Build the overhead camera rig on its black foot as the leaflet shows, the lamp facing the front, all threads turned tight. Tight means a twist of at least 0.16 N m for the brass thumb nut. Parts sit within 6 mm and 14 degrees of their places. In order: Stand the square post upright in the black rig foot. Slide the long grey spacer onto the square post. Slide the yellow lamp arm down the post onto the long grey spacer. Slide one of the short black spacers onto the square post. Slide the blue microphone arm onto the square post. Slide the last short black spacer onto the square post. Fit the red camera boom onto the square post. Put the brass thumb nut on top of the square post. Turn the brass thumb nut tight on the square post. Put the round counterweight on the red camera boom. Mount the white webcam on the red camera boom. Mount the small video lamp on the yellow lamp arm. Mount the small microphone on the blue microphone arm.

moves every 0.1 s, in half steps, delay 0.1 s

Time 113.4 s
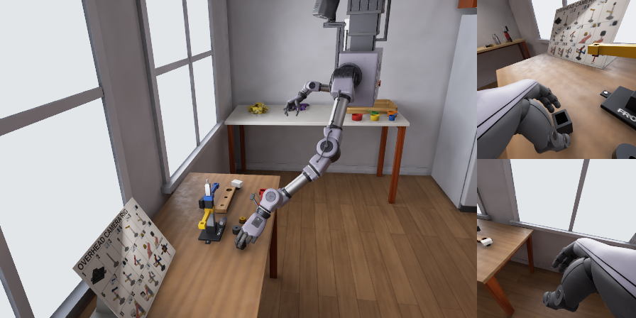C522 R583650804487588455404500528048t515516624i523578626m505579625r489540566l473538559e691614795 L491714542464591521550500587051t515486624i523420625m505420626r489460566l473462559e586632581

Lt500499500i500501500m500501500r500500501l500500501
L500502500t500503501r500500501
Lr500500501l500500501
Lt500499500i500501500m500501500
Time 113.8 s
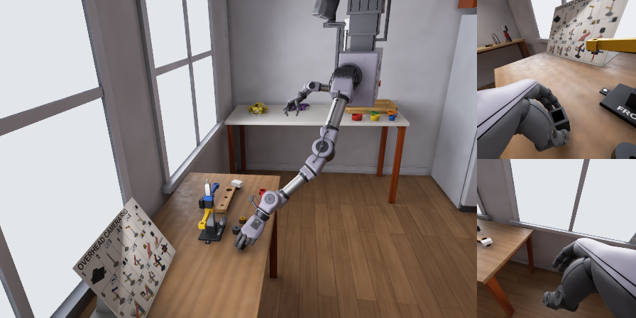C522 R583650803487588455404500528048t515516624i523578626m505579625r489540566l473538559e691614795 L490717543464591521550500587043t515481624i523423625m505423625r489460566l473463560e583633584

Lt500494500i499505500m500505500
Lt500491500i499509500m500509500
Lt500490500i499511500m500511500
Lt500496500i500504500m500505500
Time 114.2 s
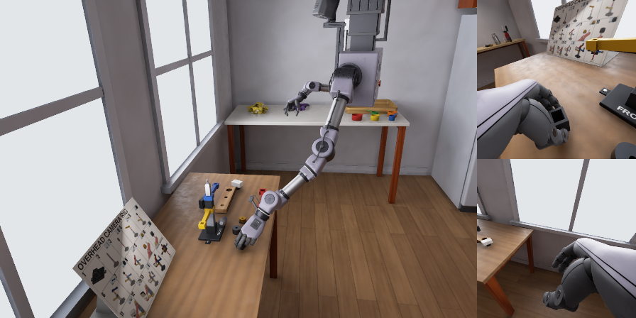C522 R583650803487588455404500528048t515516624i523578626m505579625r489540566l473538559e691614795 L490717543464591521550500587032t515476625i523429625m505429625r489460566l473463560e583633584

Lt500500499m500501500
Lt501483495i500507498m500507497r500500498l500500498
Lt503467487i499515495m500515493r500500497
Lt505457480i498521492m500521490r500500497l500500497
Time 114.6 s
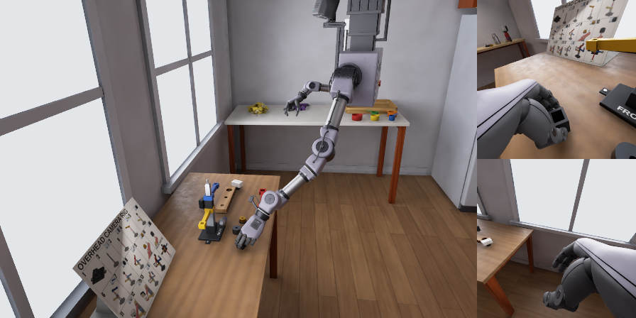C522 R583650803487588455404500528048t515516624i523578626m505579625r489540566l473538559e691614795 L490717543464591521550500587028t515474624i522431625m505432625r489460565l473462559e583633584

L500496500t505459481i498521493r500500497
L500490500i498521493m500521491r500500497l500500498
L500478498r500500497l500500498
L500466498r500500497l500500498
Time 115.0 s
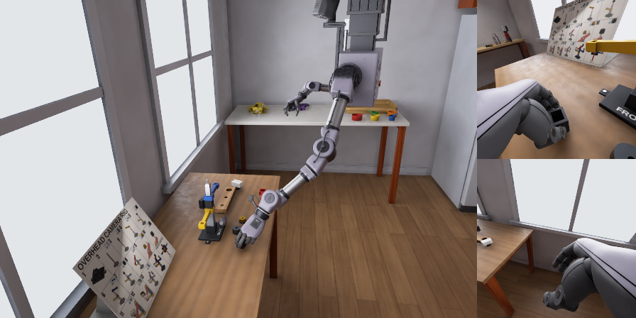C522 R583650804487588455404500528048t515516624i523578626m505579625r489540566l473538559e691614795 L490716543464591521550500587026t514472624i522432625m505432625r489460561l473462556e584633583

L500456498t506463484i498520494m500519492r500499497l500500498
L500454500t506465485i499518494m500518492l500499498
L500460500t505467487i499517495m500517493r500499498l500499498
L500472500t505469488r500499498l500499498
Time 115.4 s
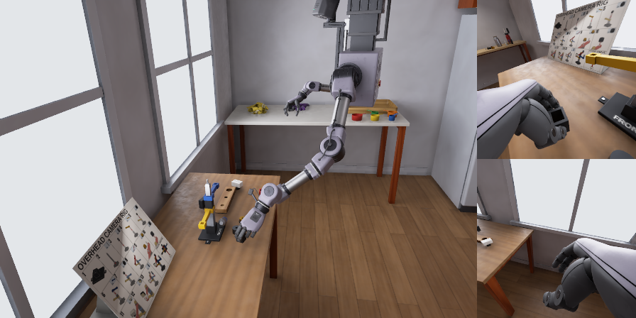C522 R583650803487588455404500528048t515516624i523578626m505579625r489540566l473538559e691614795 L490707543464591521550500587026t515473624i522432625m505432625r488459558l473462554e590629575

L500486502t504470489i499516495m500516494l500499498
Lt504471489i499515495m500515494r500499499
Li499515496r500499499l500499499
Lt504472490m500514495l500499499
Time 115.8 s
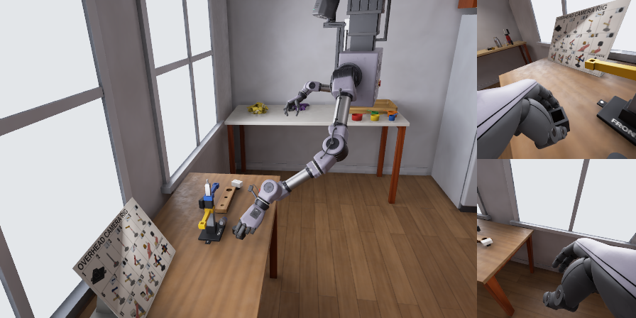C522 R583650803487588455404500528048t515516624i523578626m505579625r489540566l473538559e691614795 L490705543464591521550500587026t515473624i522432625m505432625r488458556l472461552e592627572

L500498500t504470488i499516495m500515494
L495490503500498500500
L488476510500496500500
L478452520500494500500
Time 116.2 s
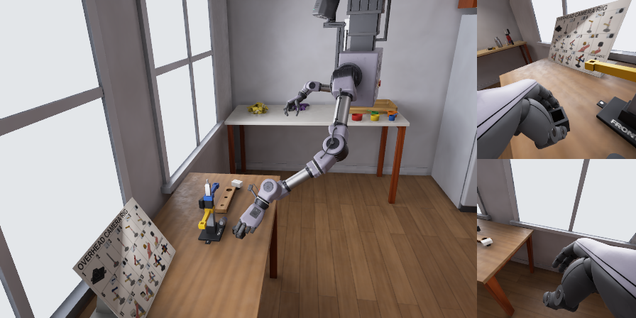C522 R583650803487588455404500528048t515516624i523578626m505579625r489540566l473538559e691614795 L489703543463591521549500587026t515473624i522432625m505432625r488457556l472460551e592626571

L470432527500492500500t504468488i499517495m500516494
L463414532498490502500m500516493
L461408533500488502500
L458400537500488500500t504469488
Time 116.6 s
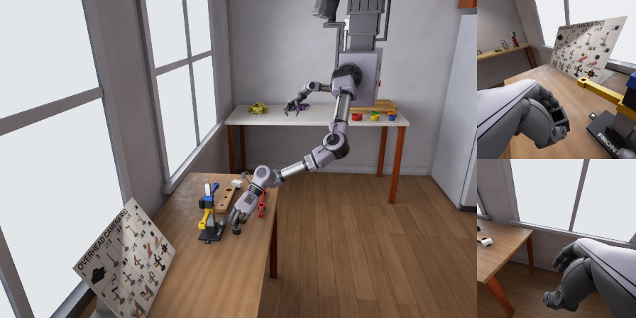C522 R583650803487588455404500528048t515516624i523578626m505579625r489540566l473538559e691614795 L483689549461591517543501590026t515473624i522432625m505432625r488457556l472460551e591621567

L459402535500488500500m500516494
L459402535500488502500
L458402537500488502500
L458406537500488500500
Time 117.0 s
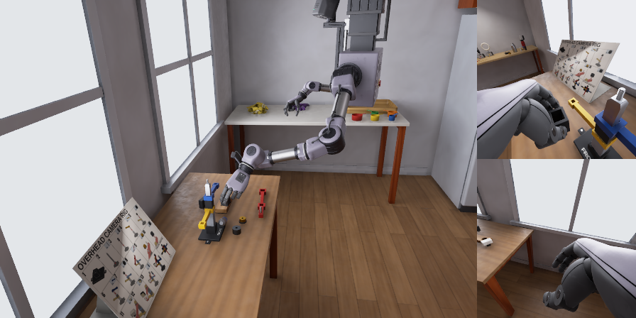C522 R583650803487588455404500528048t515516624i523578626m505579625r489540566l473538559e691614795 L475669556459590514535502594026t515473624i522432625m505432625r488457556l472460551e586614563

L453406542500488500500t504470489i499516495m500515494
L449412545498486502500
L446424547498486502500
L453452544500486502500
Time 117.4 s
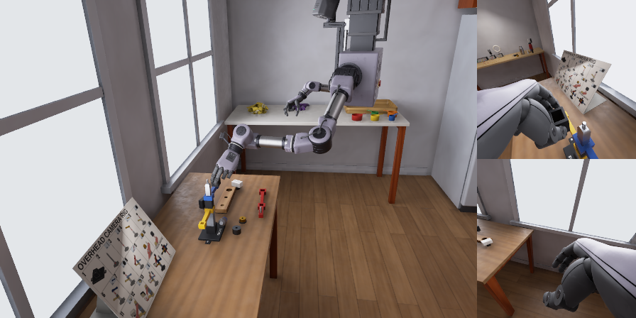C522 R583650803487588455404500528048t515516624i523578626m505579625r489540566l473538559e691614795 L465650564457590509526502597026t515473624i522432625m505432625r488457556l472460551e576616570

L460478537500488502500
L473506525
L485524513498496500500
L495528503
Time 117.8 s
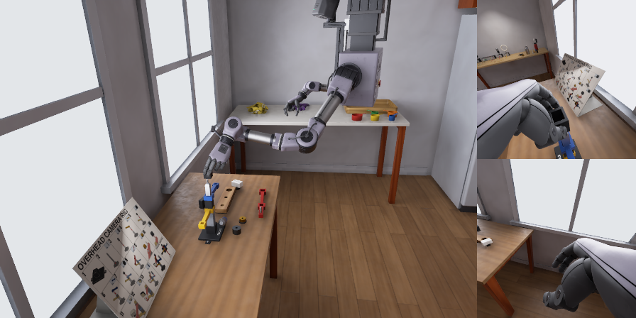C522 R583650804487588455404500528048t515516624i523578626m505579625r489540566l473538559e691614795 L458646571456590506520503598026t515473624i522432625m505432625r488457556l472460551e565622586

L498522502
hold
L500504498
hold
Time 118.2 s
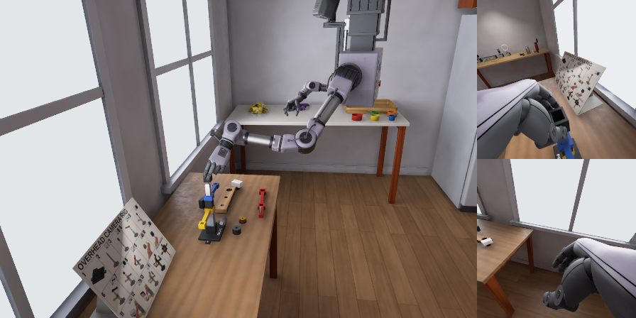C522 R583650803487588455404500528048t515516624i523578626m505579625r489540566l473538559e691614795 L457650571456590506519503598026t515473624i522432625m505432625r488457556l472460551e564624589

hold
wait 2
L498504500
L498506500
L498510500498500500500
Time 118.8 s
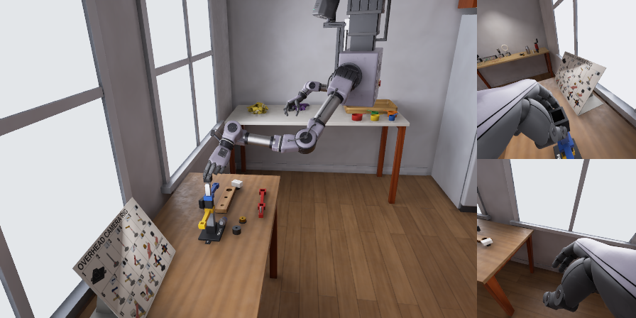C522 R583650803487588455404500528048t515516624i523578626m505579625r489540566l473538559e691614795 L457650571456590506519503598026t515473624i522432625m505432625r488457556l472460551e564624589

L500510500
L500512500
L500512500
L500514500
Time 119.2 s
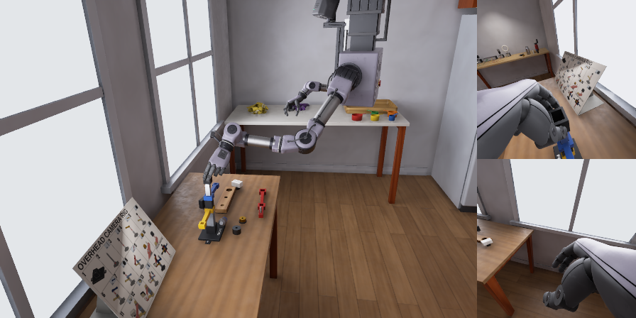C522 R583650804487588455404500528048t515516624i523578626m505579625r489540566l473538559e691614795 L457653571457590505519504598026t515473624i522432625m505432625r488457556l472460551e564624590

L500512500
hold
hold
hold
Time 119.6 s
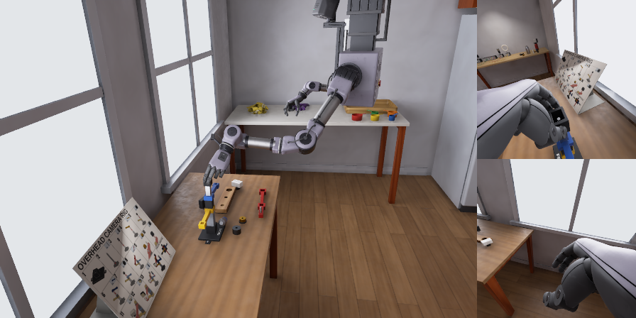C522 R583650803487588455404500528048t515516624i523578626m505579625r489540566l473538559e691614795 L457655571457590505519504598026t515473624i522432625m505432625r488457556l472460551e565625591

L500510500
L500522500
L500536500
L500542500
L500540500
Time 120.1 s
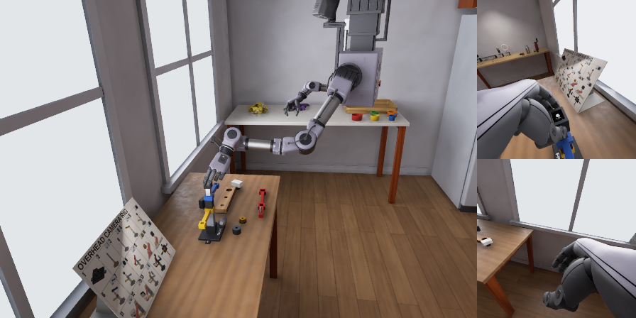C522 R583650803487588455404500528048t515516624i523578626m505579625r489540566l473538559e691614795 L457659571457590505519504598026t515473624i522432625m505432625r488457556l472460551e565626592

L500530500
L500522500
L500516500
L500510498
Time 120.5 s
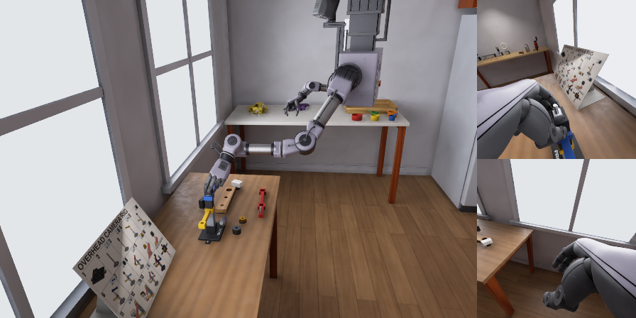C522 R583650803487588455404500528048t515516624i523578626m505579625r489540566l473538559e691614795 L457666571457590505519504598026t515473624i522432625m505432625r488457556l472460551e565628594

L500506498
hold
hold
hold
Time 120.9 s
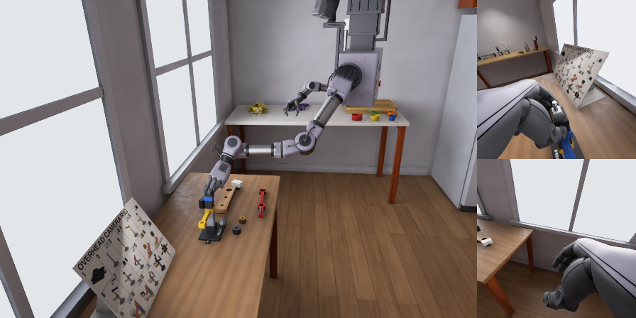C522 R583650803487588455404500528048t515516624i523578626m505579625r489540566l473538559e691614795 L457667570456590505519504598026t515473624i522432625m505432625r488457556l472460551e565628595

hold
Lt503477493i499512497m500511496
Lt501492498i500504499m500504499
Lt500501500i500499500m500499500
hold
Li500499500m500499500
Lt500500499i500499500m500499500
Lt500502500i500497500m500497500
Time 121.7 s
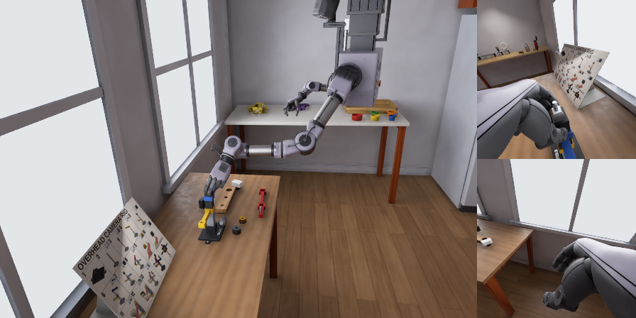C522 R583650803487588455404500528048t515516624i523578626m505579625r489540566l473538559e691614795 L457667570457590505519504598030t515476624i523430625m505430625r488457556l472460551e565628595

Lt500506500i500495500m500495500r500501503l500501502
Lt500505500i500497500m500497500r500502506l501502505
Lt500502500i500499500m500499500r500502508l501503506
Lt500502500i500499500m500499500l500501505
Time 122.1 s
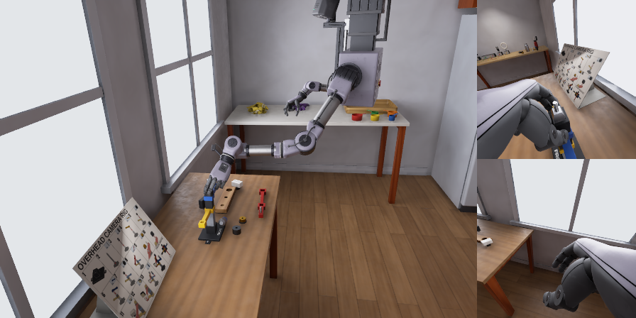C522 R583650803487588455404500528048t515516624i523578626m505579625r489540566l473538559e691614795 L457667570457590505519504598037t515479624i523427625m505427625r488458557l472461552e565628595

L504492501t500504500i500495500m500495500r500501504l500500504
L508482500r500500503
L516468499500502498500i500497500m500497500
L524458502498506498500t500498501i500503500m500503500l500500501
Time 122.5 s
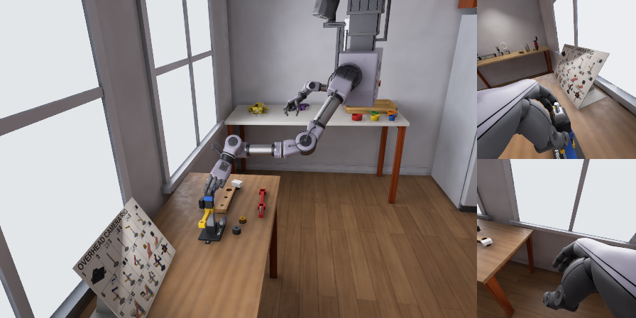C522 R583650804487588455404500528048t515516624i523578626m505579625r489540566l473538559e691614795 L457666571457590505519504598044t515482624i523423625m505423625r489460564l473462558e566628593

L532456516493512495500t500495501i500505500m500505500
L537464529489518492500t500495500i500505500m500505500
L542474545488524488500t500495499m500503499
L545486551485530485500t501483496i499508498m500508497r500500498l500500498
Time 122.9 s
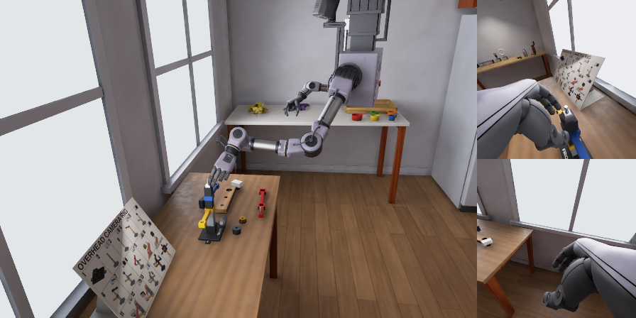C522 R583650803487588455404500528048t515516624i523578626m505579625r489540566l473538559e691614795 L464657573460591504526508596039t515480625i523426625m505426625r489460566l473462560e571627586

L545500555483532484500t500498500i500502500m500502500r500501500l500501500
L546510560482532486500t501489498i500506499m500506499r500500498l500500499
L546520560482532486500t499508502i500497501m500497502r500500501l500500501
L544526557483532484500
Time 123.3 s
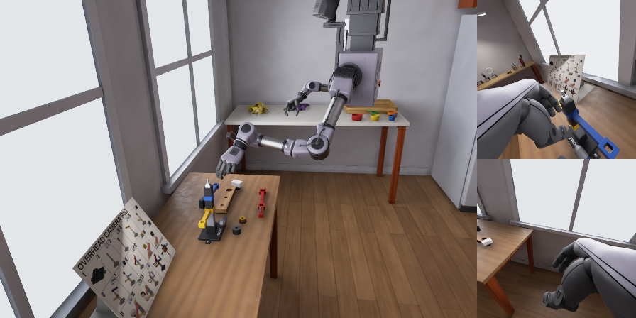C522 R583650803487588455404500528048t515516624i523578626m505579625r489540566l473538559e691614795 L472656583469595501545514588026t515471623i522431625m505431624r489460565l473463559e578630584

L544536557483532484500m500496501
L544542559485532485500
L548550560485534485500
L546552558483532484500
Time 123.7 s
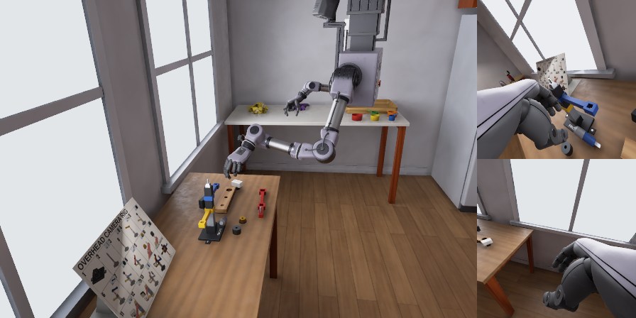C522 R583650803487588455404500528048t515516624i523578626m505579625r489540566l473538559e691614795 L483663596479598494567519572034t515477625i523429625m505428625r489460566l473462559e586637589

L546558558482532486500
L544560559482532486500
L546564558484532487500
L546564558485532485500
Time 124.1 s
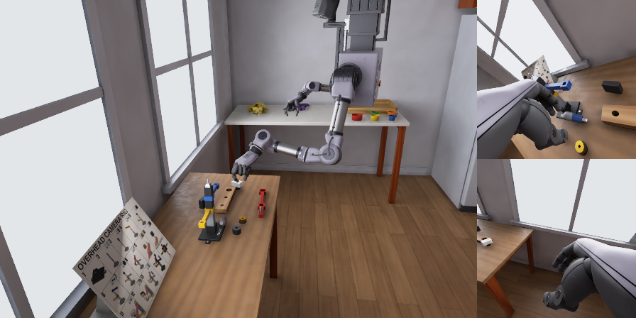C522 R583650804487588455404500528048t515516624i523578626m505579625r489540566l473538559e691614795 L493675608487598485584519551035t515478625i523429625m505428625r489460566l473462559e596645600

L546566558483532484500
L544564559482532486500
L546566560482532486500
L548564558484530487500
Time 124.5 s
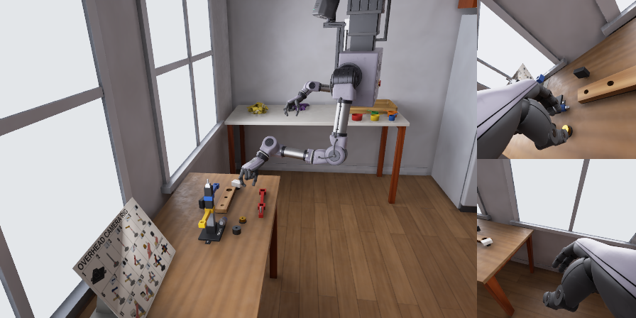C522 R583650803487588455404500528048t515516624i523578626m505579625r489540566l473538559e691614795 L503688620492596475595515528035t515478625i523429625m505428625r489460566l473462559e607650612

L548562558485532485500
L546558558485532485500
L543552555484530487500
L540544548486526489500
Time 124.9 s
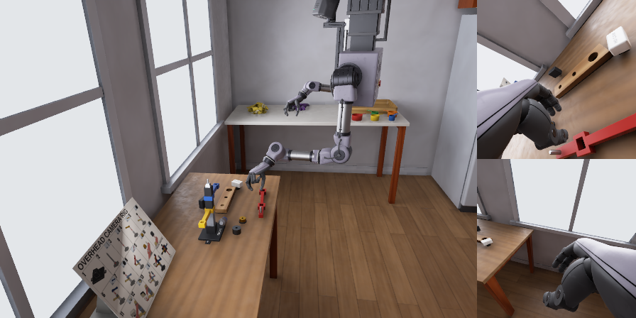C522 R583650803487588455404500528048t515516624i523578626m505579625r489540566l473538559e691614795 L512700631495593465600507505035t515478625i523429625m505428625r489460566l473462559e616652623

L528530536489520492500
L518518522493512495500
L508508510498506498500
L504502503500502498500
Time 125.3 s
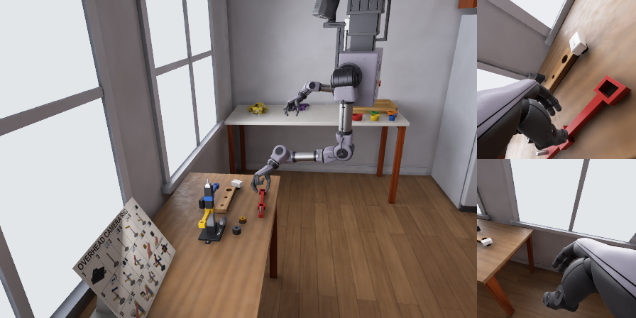C522 R583650804487588455404500528048t515516624i523578626m505579625r489540566l473538559e691614795 L519707639495590457600501490035t515478625i523429625m505428625r489460566l473462559e621652630

L500500500
hold
hold
hold
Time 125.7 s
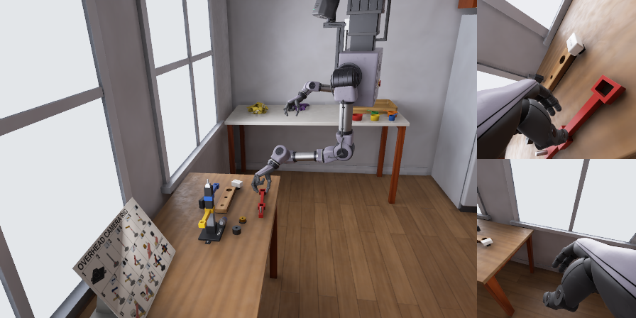C522 R583650803487588455404500528048t515516624i523578626m505579625r489540566l473538559e691614795 L519708639496590457599500489035t515478625i523429625m505428625r489460566l473462559e621652631

L499508496
L498518491
L499534484
L498544479
L498546479
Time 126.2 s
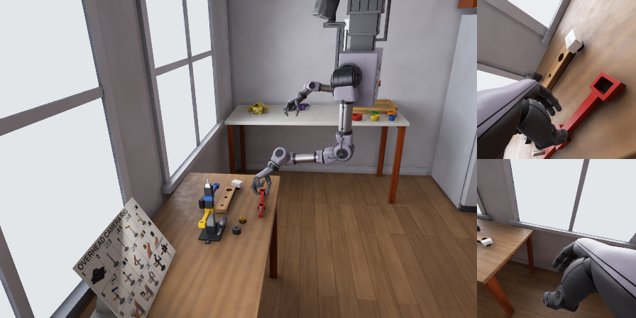C522 R583650804487588455404500528048t515516624i523578626m505579625r489540566l473538559e691614795 L519711637496590457599500489035t515478625i523429625m505428625r489460566l473462559e620652629

L497540481t500498500i500502500m500502500
L500526488t501495500i500501500m500501500
L501516492t501488498i500505499m500505499r500500498l500500499
L500506498t500498500i500501500m500501500r500500501l500500501
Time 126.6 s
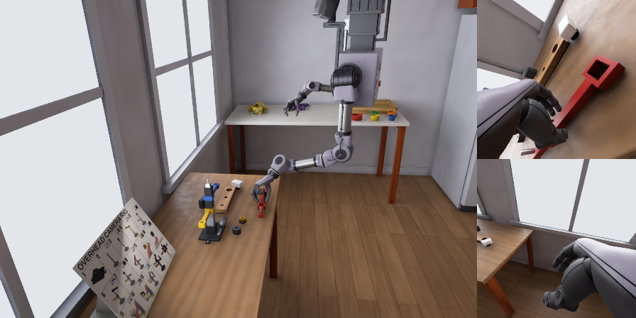C522 R583650803487588455404500528048t515516624i523578626m505579625r489540566l473538559e691614795 L518719634496590457599500490032t515476625i523430625m505429625r489460566l473462559e618652626

Lt500503500m500501500r500500501l500500501
Lr500500501
Lt500498500i500502500m500503500
L500500500i500505500m500504500l500500499
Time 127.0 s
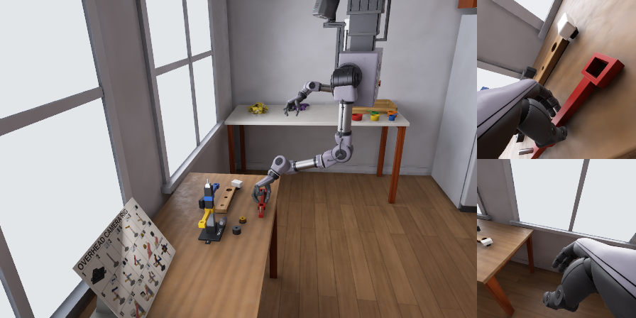C522 R583650803487588455404500528048t515516624i523578626m505579625r489540566l473538559e691614795 L518720633496590457599500489029t515475624i522431625m505431625r489460566l473462560e618652626

Lt500495500m500505500
Lt500496500i500505500m500505500
Lt500497500i500505500m500505500
Lt500496500i500505500m500505500
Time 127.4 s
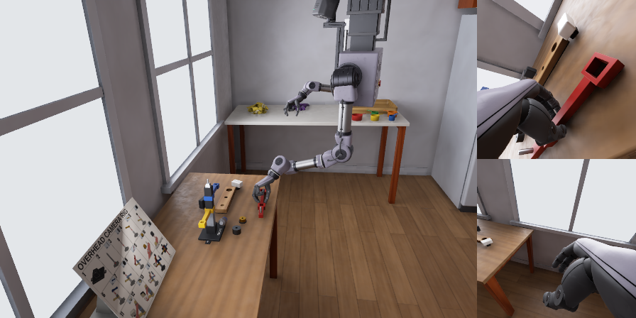C522 R583650803487588455404500528048t515516624i523578626m505579625r489540566l473538559e691614795 L518720633496590457599500489019t515470624i522436625m505436625r489460566l473462559e618652626

Lt500496500i500505500m500499500
Lt500499500i500501500m500501500
Lt502484494i499507497m500508496r500500498l500500499
Lt504469485i499516493m500516492r500500497l500500497
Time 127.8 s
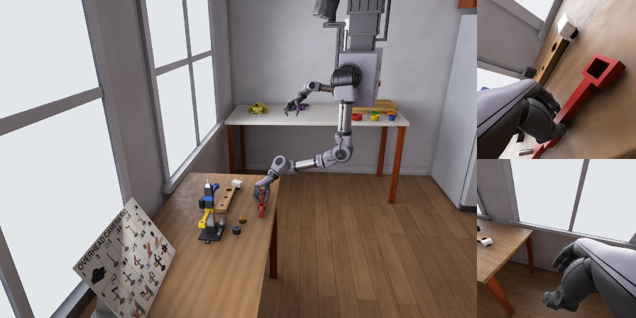C522 R583650803487588455404500528048t515516624i523578626m505579625r489540566l473538559e691614795 L518720633496590457599500489014t515468625i522439626m505438625r489460566l473462559e618652626

Lt506460477i498521490m500520489r500500497
Lt505461479r500500497
L500498500i498522490m500520490r500500497l500500498
L500494500r500500497l500500498
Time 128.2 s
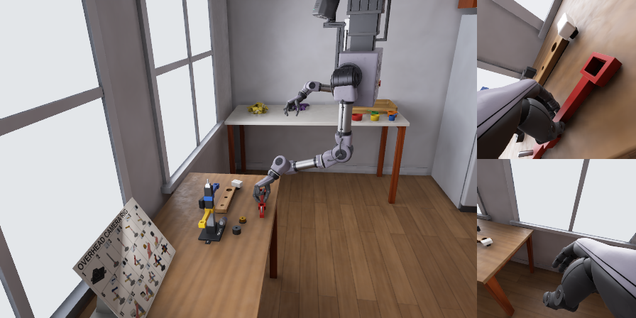C522 R583650803487588455404500528048t515516624i523578626m505579625r489540566l473538559e691614795 L518720633496590458599500489010t515465623i522440625m505440624r489460562l473462556e618652626

L500484500r500500497l500500498
L498472500t506462479r500499497l500499498
L498460500
L500452500r500499498l500499498
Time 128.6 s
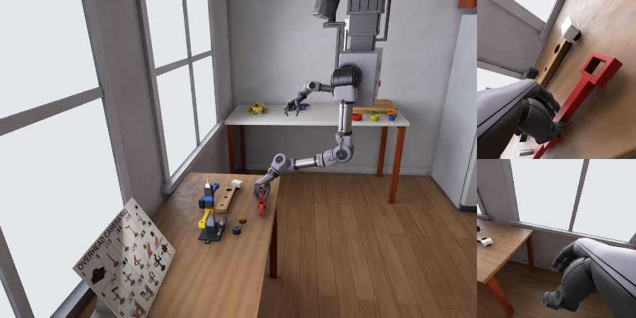C522 R583650803487588455404500528048t515516624i523578626m505579625r489540566l473538559e691614795 L518716633496590458599500489010t515465623i522440625m505440625r488459558l473462554e618652626

L500454502
L500466502
L500478500m500520489r500499499l500499499
hold
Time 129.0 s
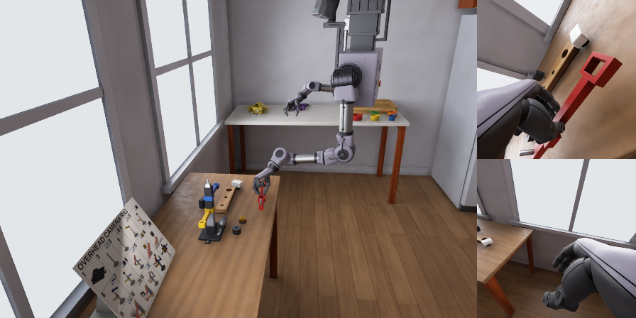C522 R583650804487588455404500528048t515516624i523578626m505579625r489540566l473538559e691614795 L518708633496590458599500489010t515465623i522440625m505440625r488459557l473461552e620652625

hold
hold
hold
B502504505
B509513518
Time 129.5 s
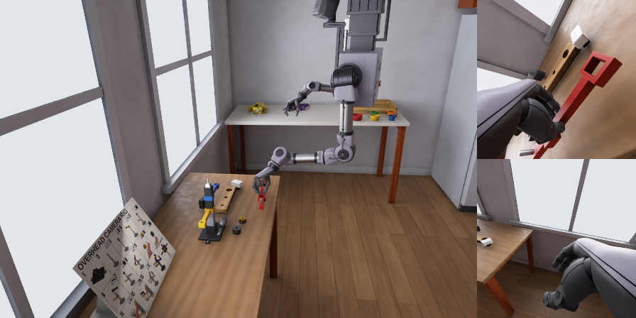C522 R583650803487588455404500528048t515516624i523578626m505579625r489540566l473538559e691614795 L519708633496590458599500489010t515465623i522440625m505440625r488458556l472460551e620652625

B518526536
B526538552
B529545561
B530546562
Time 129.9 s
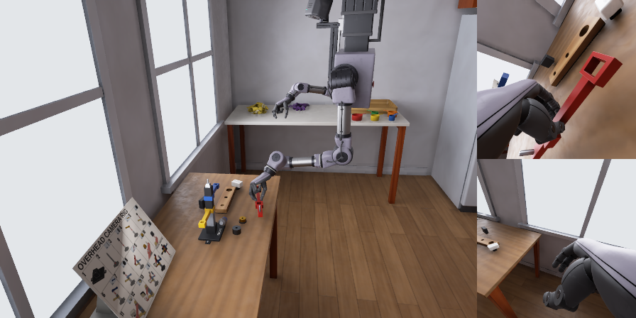C522 R557650789492588454401500517048t515516624i523578626m505579625r489540566l473538559e671614793 L512708612500590457600500500010t515465623i522440625m505440625r488458556l472460551e615652617

B526541555
B520530541
B510515521
hold
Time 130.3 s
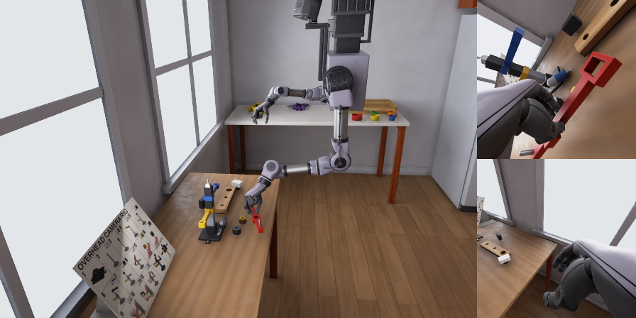C522 R526650764499588453400500503048t515516624i523578626m505579625r489540566l473538559e635614784 L506707583506590458599500515010t515465623i522440625m505440625r488458556l472460551e608652602

hold
hold
hold
L498498499
